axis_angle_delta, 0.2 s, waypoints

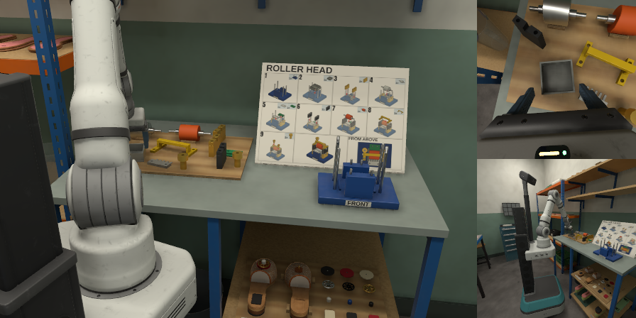R 482 296 63, 36 23 -90, 52 -85 0, 90. Base. Camera -446 -480 547, 83 38 -41, 42 -91 1

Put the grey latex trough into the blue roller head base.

position: -0.1 0.0 -1.8; rotation: 0.31 -0.13 0.94 0.1
base: 0.0 0.0 0.0
